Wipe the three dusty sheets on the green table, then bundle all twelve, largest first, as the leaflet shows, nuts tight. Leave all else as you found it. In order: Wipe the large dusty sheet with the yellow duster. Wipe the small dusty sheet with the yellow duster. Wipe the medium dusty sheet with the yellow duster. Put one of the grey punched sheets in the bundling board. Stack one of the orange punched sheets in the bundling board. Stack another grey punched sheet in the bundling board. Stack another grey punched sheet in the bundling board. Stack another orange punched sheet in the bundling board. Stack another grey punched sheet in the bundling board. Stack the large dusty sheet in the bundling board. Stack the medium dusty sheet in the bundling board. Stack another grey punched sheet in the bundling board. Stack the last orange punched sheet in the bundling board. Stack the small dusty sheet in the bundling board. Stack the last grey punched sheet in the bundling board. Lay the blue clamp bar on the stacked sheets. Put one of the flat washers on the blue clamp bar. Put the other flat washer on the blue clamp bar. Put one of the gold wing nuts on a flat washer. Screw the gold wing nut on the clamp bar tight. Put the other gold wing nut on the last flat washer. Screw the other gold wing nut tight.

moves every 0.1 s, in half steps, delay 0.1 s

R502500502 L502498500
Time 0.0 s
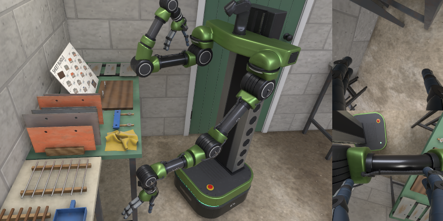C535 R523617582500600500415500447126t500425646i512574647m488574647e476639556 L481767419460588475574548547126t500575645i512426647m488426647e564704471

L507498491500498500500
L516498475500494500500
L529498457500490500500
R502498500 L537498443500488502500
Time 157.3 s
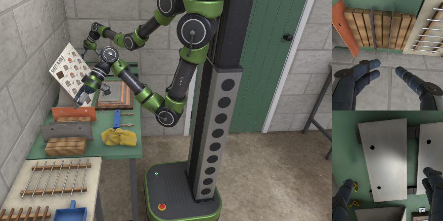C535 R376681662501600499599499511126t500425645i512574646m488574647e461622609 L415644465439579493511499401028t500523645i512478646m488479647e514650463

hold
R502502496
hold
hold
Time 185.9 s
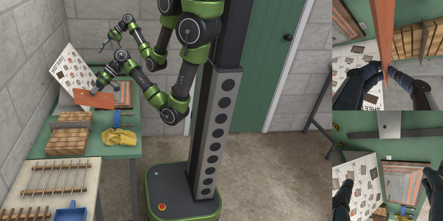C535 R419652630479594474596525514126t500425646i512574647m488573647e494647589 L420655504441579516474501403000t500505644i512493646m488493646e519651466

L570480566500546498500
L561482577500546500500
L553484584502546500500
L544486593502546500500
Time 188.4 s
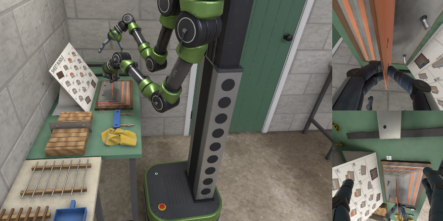C535 R419652630479594474596525514126t500425646i512574647m488573647e495647589 L429669575493579561401500489000t500506644i512493646m488493646e508646481

L492514501500516478500
L486516501502514470500
L478512500501506466500
L472506496503498462500
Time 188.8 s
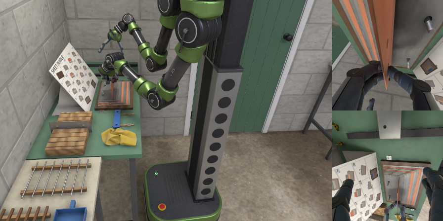C535 R419652630479594474596525514126t500425646i512574647m488573647e494647589 L428672576509578562401514497000t500505644i512493646m488493646e504644483

L467508495501490460500
L465512495497484462500t500473482m500526484
L465516495493478464500
L465520495489476467500
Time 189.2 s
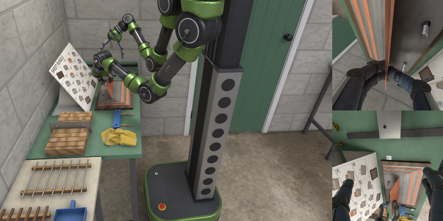C535 R419652630479594474596525514126t500425646i512574647m488573647e495647589 L422673575523574563407536491000t500506644i512493646m488494645e494638487

L470524496485474469500
L472526498482474473500m500524486
L478526498480478480500
L484520499483482485500
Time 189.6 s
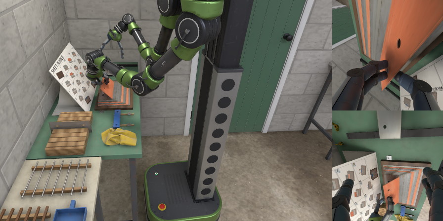C535 R419652630479594474596525514126t500425646i512574647m488573647e495647589 L416677575528575561418551475000t500507644i512494646m488495645e485631492

L492514499487490491500
Lt500469480i500527484m500522487
hold
hold
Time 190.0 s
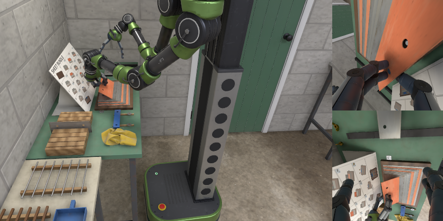C535 R419652630479594474596525514126t500425646i512574647m488573647e495647589 L415679575530576557423555467000t500509645i512494646m488495645e480626496

hold
L502506502500500496500
L500510502501502488500
L500514502501502484500
L502516502501502482500
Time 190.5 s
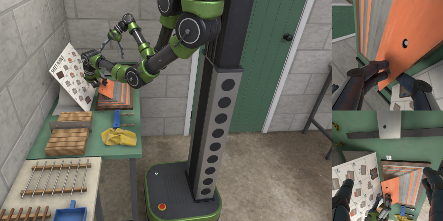C535 R419652630479594474596525514126t500425646i512574647m488573647e495647589 L414679575534574558426559468000t500509645i512494646m488495644e479624496

L502516502501500482500
L504514500501500482500
L504510500
hold
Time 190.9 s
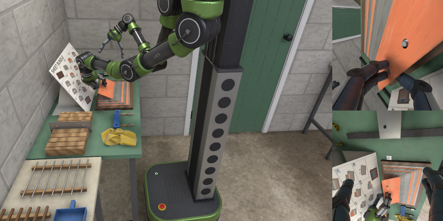C535 R419652630479594474596525514126t500425646i512574647m488573647e495647589 L414681575543569559433568469000t500509645i512494646m488495644e472617498

hold
Lt500468479i500526485m500522489
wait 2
Rt500508500i500492500m500492500 L506506501498500504500t500483491i500514493m500511495
Rt500512500i500488500m500489500 L506508501497500510500t500501500i500501500m500501500
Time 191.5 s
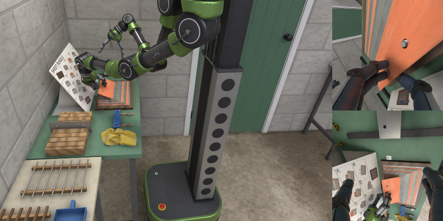C535 R419652630479594474596525514126t500425646i512574647m488573647e495647589 L414682575544568559434569469000t500509645i512494646m488495645e471615499

Rt500510499i500489499m500489499 L498508498496500520500t500501500i500499500m500499500
Rt500509499i500489499m500490499 L490504495496500528500t500502499i500497500m500497500
Rt500509500i500496500m500491500 L483488493496500530500t500501499i500497500m500495500
Rt500504500i500494500m500495500 L483468491498500526500t500506499i500493499m500490500
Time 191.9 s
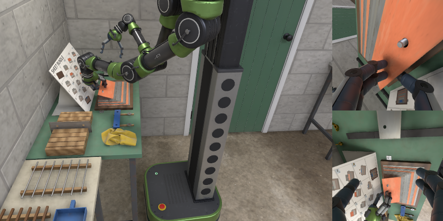C535 R419652630479594474596525514107t500436646i512561647m488561647e495647589 L414683575539572558430564468003t500512646i512491646m488494645e474619498

Rt500504500m500497500 L487434485497496518500t500512499i500488499m500487501
Rm500498500 L494410472497490512500t500512499m500489502
Rt500511501i500491501m500491501 L500418446493480511500i500493501
Rt500502500i500497500m500498500 L501448418491470513500t500501500m500496501
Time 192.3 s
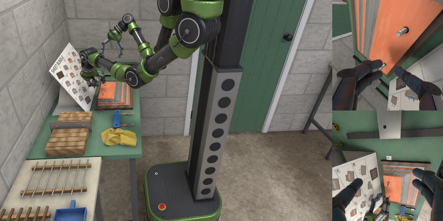C535 R419652630479594474596525514094t500443646i512555646m488555647e495647589 L410676573528577557422553466021t500521645i512482646m488484645e479625495

Rt500499500i500501500m500501500 L500474400489462515500t500498501
Rt500496499 L499486392489458515500
L499490390487456515500t500498500
L497492392487456515500t500499500
